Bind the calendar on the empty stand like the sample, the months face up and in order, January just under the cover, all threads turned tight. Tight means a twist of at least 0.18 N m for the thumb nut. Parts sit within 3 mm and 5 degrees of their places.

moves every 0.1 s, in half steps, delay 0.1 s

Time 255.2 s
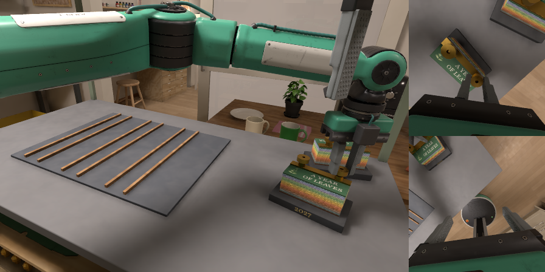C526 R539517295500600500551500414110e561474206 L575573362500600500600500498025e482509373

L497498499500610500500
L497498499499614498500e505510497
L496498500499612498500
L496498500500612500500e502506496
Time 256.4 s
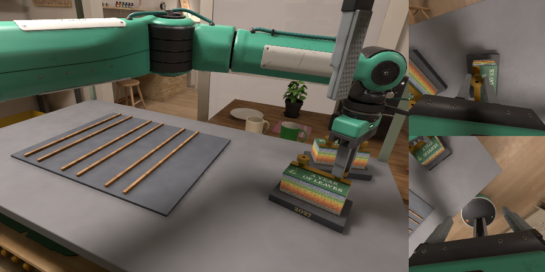C526 R539517295500600500551500414110e561474206 L575573362500600500416500446025e482512373

L496498500500612500500e504504495
L497498502500612500500
L497498502500612500500
L497498502500612500500e506506494
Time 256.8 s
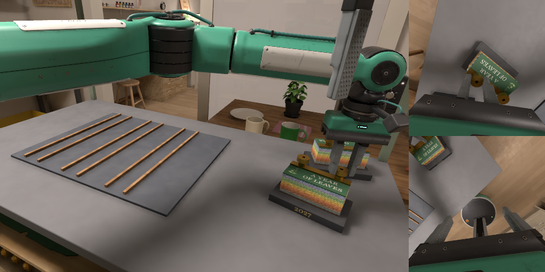C526 R539517295500600500551500414110e561473206 L575573362500600500404500528025e482513373

L497498502500612500500
L497498502500612500500
L497498502500612500500e506502494
L498498501500604500500
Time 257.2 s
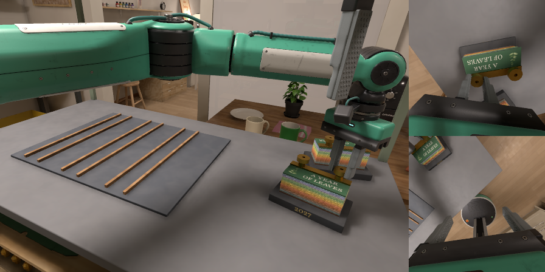C526 R539517295500600500551500414110e561474206 L575573362500600500458500591025e482514373

L498498501500566500500
hold
hold
L498498501500500500500
